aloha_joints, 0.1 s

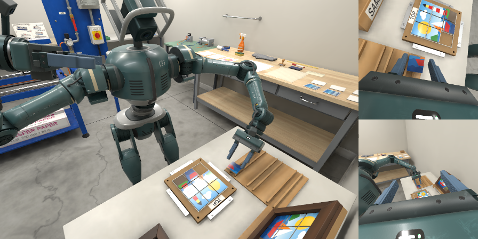R joints 51 69 1 114 -45 69 -33, 358 -226 488, 31 94 -17, 94 -27 23, 110. L joints 83 56 -101 93 -59 48 -61, 499 188 60, 11 -63 -77, -99 -17 0, 54. Torso joints 397. Base. Camera 786 -275 603, -69 44 -57, 53 84 1
[1.457, 0.986, -1.766, 1.616, -1.022, 0.845, -1.071, 0.49, 0.893, 1.204, 0.010, 1.994, -0.780, 1.202, -0.572, 1.00, 0.397, 0.000, 0.000, 0.000]

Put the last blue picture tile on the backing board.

[1.444, 0.983, -1.766, 1.605, -1.022, 0.840, -1.084, 0.49, 0.893, 1.204, 0.010, 1.994, -0.780, 1.202, -0.572, 1.00, 0.397, 0.000, 0.000, 0.000]
